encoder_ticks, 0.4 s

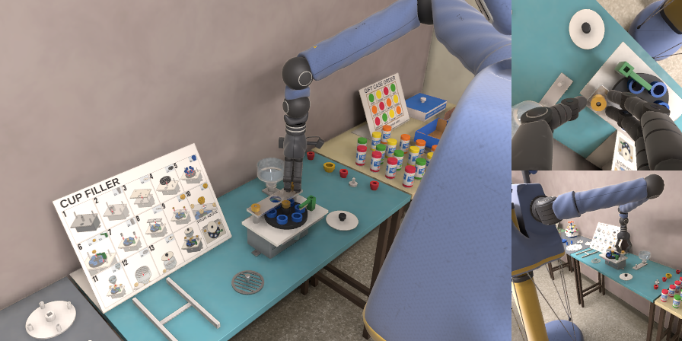R joints 105 42 -120 114 -68 2 33, 685 -236 172, 0 0 -100, -60 80 0, 32, tips 0 -28 176, 15 27 178, -15 26 178. Torso joints 793. Base. Camera -128 696 961, 62 -59 -52, -69 -72 -1
3244,2522,682,3348,1279,2070,2428,32,0,-28,176,15,27,178,-15,26,178,793,0,0,2048

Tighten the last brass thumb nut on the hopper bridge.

3271,2508,641,3348,1311,2084,1934,32,0,-27,176,15,26,178,-15,27,178,794,0,0,2048
